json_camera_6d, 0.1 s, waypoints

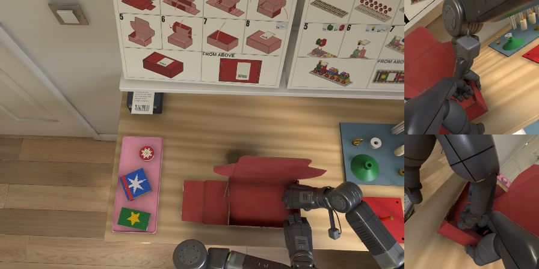R 309 239 1117, 9 33 94, -98 -12 14, 3, tips 14 36 123, 21 54 123, 5 56 123, -13 58 122, -27 58 109. L 300 308 1034, 10 18 98, -4 98 -18, 61, tips 15 -9 125, 20 -86 126, 4 -84 125, -12 -85 121, -27 -83 111. Base. Camera 1163, -1 -33 -94
{"right": {"position": [0.309, 0.239, 1.117], "rotation": [-0.158, 0.937, -0.312, -0.983, -0.120, 0.137], "gripper": 0.003, "thumb": [0.014, 0.036, 0.123], "index": [0.021, 0.054, 0.123], "middle": [0.005, 0.056, 0.123], "ring": [-0.013, 0.058, 0.122], "little": [-0.027, 0.058, 0.109]}, "left": {"position": [0.300, 0.308, 1.034], "rotation": [0.994, 0.025, -0.110, -0.044, 0.983, -0.176], "gripper": 0.061, "thumb": [0.015, -0.009, 0.125], "index": [0.020, -0.086, 0.126], "middle": [0.004, -0.084, 0.125], "ring": [-0.012, -0.085, 0.121], "little": [-0.027, -0.083, 0.111]}, "base": [0.000, 0.000, 0.000]}

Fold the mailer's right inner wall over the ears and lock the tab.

{"right": {"position": [0.312, 0.247, 1.129], "rotation": [-0.166, 0.931, -0.325, -0.982, -0.126, 0.142], "gripper": 0.000, "thumb": [0.020, 0.074, 0.102], "index": [0.019, 0.038, 0.115], "middle": [0.004, 0.049, 0.120], "ring": [-0.012, 0.053, 0.120], "little": [-0.027, 0.057, 0.109]}, "left": {"position": [0.298, 0.318, 1.058], "rotation": [0.995, 0.030, -0.093, -0.051, 0.972, -0.231], "gripper": 0.058, "thumb": [0.015, -0.009, 0.125], "index": [0.023, -0.079, 0.126], "middle": [0.004, -0.084, 0.125], "ring": [-0.013, -0.085, 0.121], "little": [-0.027, -0.086, 0.110]}, "base": [0.000, 0.000, 0.000]}
